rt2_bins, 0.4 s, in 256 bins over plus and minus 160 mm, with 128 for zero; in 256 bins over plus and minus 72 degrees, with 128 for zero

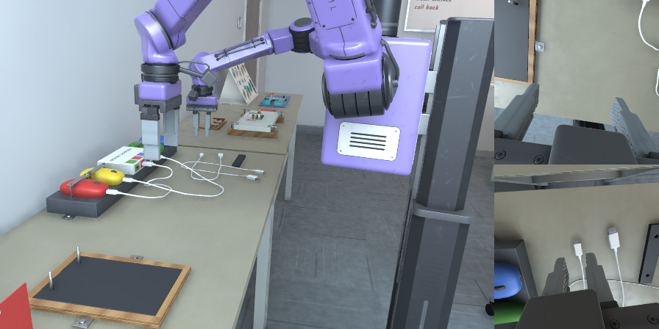R 582 -292 80, 0 0 -100, -96 -28 0, 25. L 414 274 192, 0 0 -100, 15 -99 0, 92. Base. Camera 22 977 413, 29 -91 -30, -95 -31 4

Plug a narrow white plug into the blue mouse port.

0 124 137 96 128 128 129 188 128 128 128 128 128 128 5 128 128 128
